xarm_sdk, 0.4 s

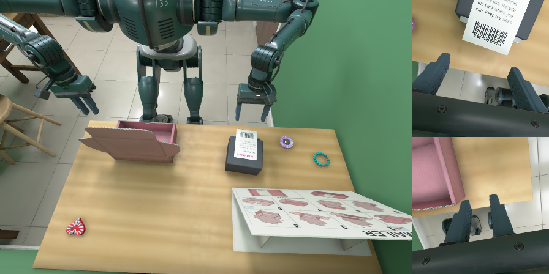R 416 -183 138, 21 12 -97, 0 -99 -13, 26. L 410 374 119, 28 0 -96, -1 -100 0, 80. Base. Camera 793 223 670, -48 -1 -88, -3 100 1
right.set_servo_cartesian([416.2, -183.2, 137.9, -172.6, -12.1, -1.5])
right.set_gripper_position(199)
left.set_servo_cartesian([410.3, 374.5, 118.8, 179.9, -16.0, -0.6])
left.set_gripper_position(619)
base.move(0.0, 0.0, 0.0)

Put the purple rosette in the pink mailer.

right.set_servo_cartesian([416.6, -183.2, 137.2, -172.6, -12.1, -1.5])
left.set_servo_cartesian([377.3, 495.0, 121.0, 180.0, -12.8, 0.0])
base.move(0.1, 0.1, 0.0)
